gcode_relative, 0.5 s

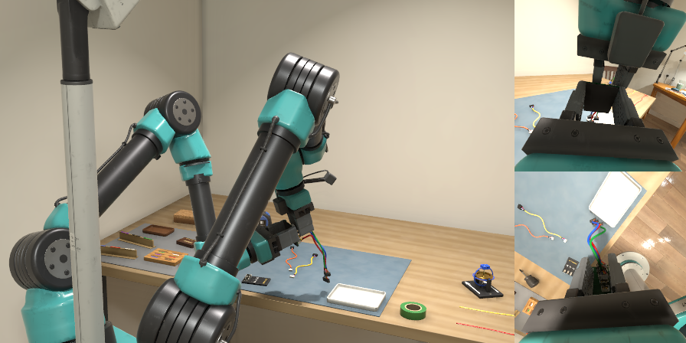R 579 -15 196, 30 -14 -94, -43 -90 0, 27. L 554 10 182, 86 -41 30, -43 -90 0, 44. Camera -665 -972 739, 72 64 -25, 67 -74 1

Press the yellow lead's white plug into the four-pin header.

T1 G91 G1 X8.9 Y-2.9 Z12.5 A0.0 B0.4 C0.2 S20.5
T2 G91 G1 X0.0 Y0.0 Z0.0 A0.0 B0.0 C0.0 S33.8
